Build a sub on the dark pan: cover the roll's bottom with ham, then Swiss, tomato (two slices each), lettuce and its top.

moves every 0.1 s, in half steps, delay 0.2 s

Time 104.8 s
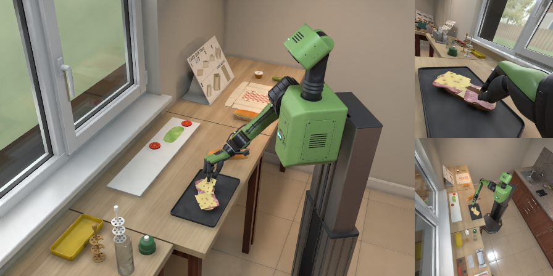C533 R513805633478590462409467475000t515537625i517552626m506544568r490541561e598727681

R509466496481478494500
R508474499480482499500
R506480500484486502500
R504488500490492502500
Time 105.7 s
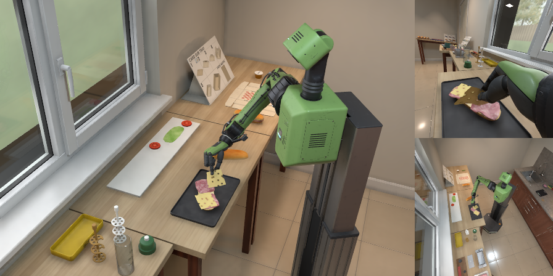C533 R516795632493582444414467462000t515537625i517552626m506544568r490541561e585713689

B500500492
B500500476
B500500459
R503500501 B500500453
B500500461
B500500478
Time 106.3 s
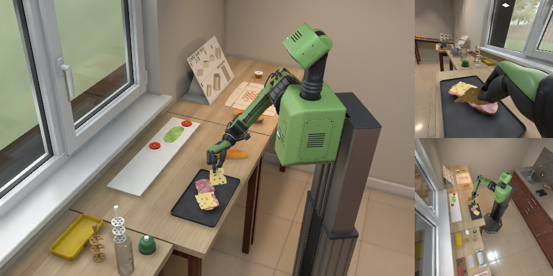C533 R520795637490583445412467467000t515537625i517552626m506544568r490541561e592713690

hold
hold
hold
hold
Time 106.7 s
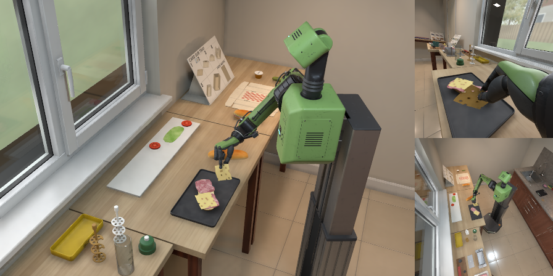C533 R526795644485582445409467474000t515537625i517552626m506544568r490541561e602713690

hold
hold
hold
hold
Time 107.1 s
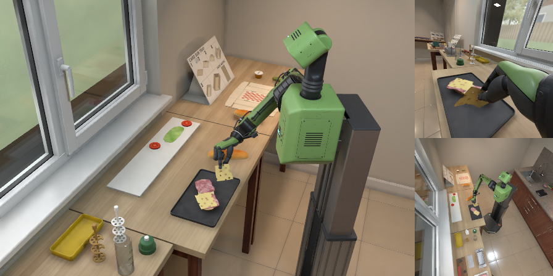C533 R525795643485582445409467474000t515537625i517552626m506544568r490541561e601713690

hold
hold
hold
R484494485505504502500
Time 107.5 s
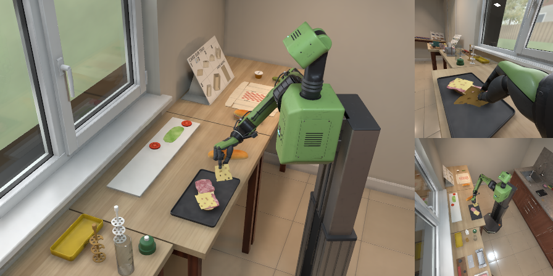C533 R525795643485583445409467474000t515537625i517552626m506544568r490541561e601713690

R468488471510508503500
R455482466517512506500
R452482469522516509500
R452484475525520510500
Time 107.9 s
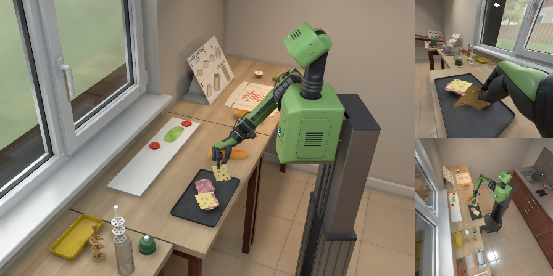C533 R522794641483584449409466475000t515537625i517552626m506544568r490541561e601714690

R458486484528522511500
R462490491528522511500
R466492494528522511500
R466494494528522511500
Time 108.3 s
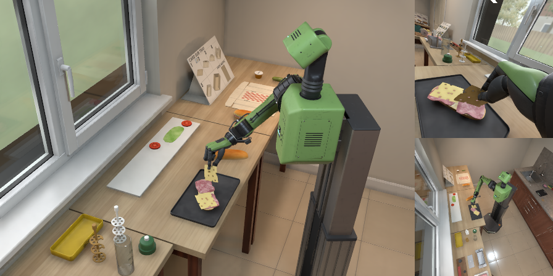C533 R512791637472590467408465481000t515537625i517552626m506544568r490541561e604720687

R463496493527522509500
R462500489527522505500
R457506482528520500500
R456514469525516497500
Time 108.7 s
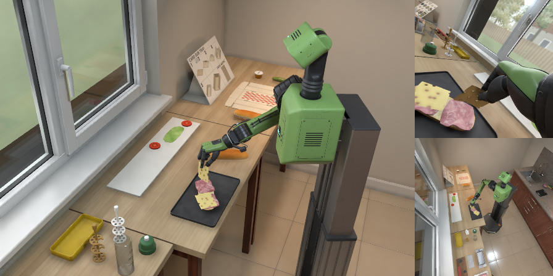C533 R504790636462592490409461488000t515537625i517552626m506544568r490541561e609736675

R464520460517510494500
R492530473506502493500
R521540494497498497500
R541544506490496502500
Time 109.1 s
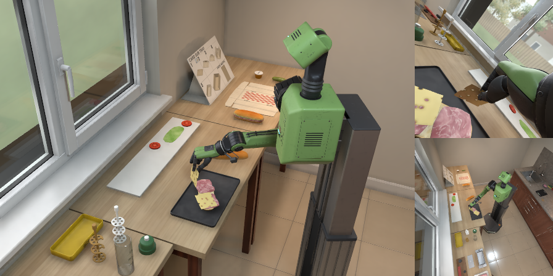C533 R496792632464593509407464493000t515537625i517552626m506544568r490541561e607758651

R546544508488496502500
R545544507488496502500
R542542504490496502500
R543534505490496502500
